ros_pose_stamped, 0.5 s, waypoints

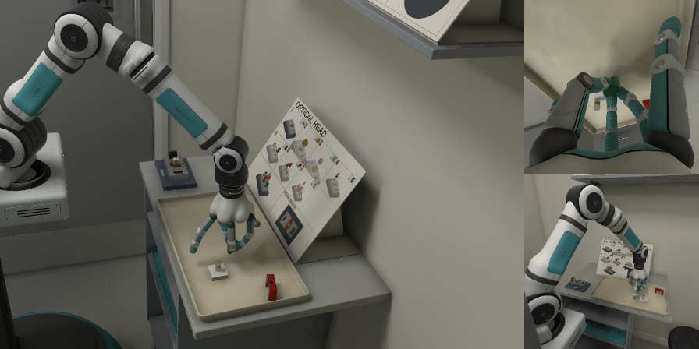R 540 -272 908, 7 -5 -100, 27 -96 6, 11, tips 0 -14 146, 95 -31 143, 7 11 146, -8 11 146, -93 -30 143. Base. Camera 163 -1301 1808, 33 78 -53, 94 -33 10
pose: {position: {x: 0.5398, y: -0.2718, z: 0.9076}, orientation: {x: 0.990, y: 0.138, z: 0.030, w: 0.028}}
gripper: {position: 0.0111}
thumb: {thumb_x: 0.0000, thumb_y: -0.0139, thumb_z: 0.1460}
index: {index_x: 0.0952, index_y: -0.0309, index_z: 0.1431}
middle: {middle_x: 0.0073, middle_y: 0.0111, middle_z: 0.1461}
ring: {ring_x: -0.0077, ring_y: 0.0111, ring_z: 0.1457}
little: {little_x: -0.0934, little_y: -0.0304, little_z: 0.1427}
base: {forward: 0.0000, left: 0.0000, turn_left: 0.000}

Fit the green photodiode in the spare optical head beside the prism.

pose: {position: {x: 0.5286, y: -0.1952, z: 0.9233}, orientation: {x: 0.894, y: 0.408, z: 0.122, w: 0.139}}
gripper: {position: 0.0006}
thumb: {thumb_x: 0.0000, thumb_y: -0.0022, thumb_z: 0.1393}
index: {index_x: 0.0997, index_y: -0.0324, index_z: 0.1394}
middle: {middle_x: 0.0028, middle_y: 0.0015, middle_z: 0.1409}
ring: {ring_x: -0.0037, ring_y: 0.0026, ring_z: 0.1410}
little: {little_x: -0.0885, little_y: -0.0291, little_z: 0.1452}
base: {forward: 0.0000, left: 0.0002, turn_left: 0.000}
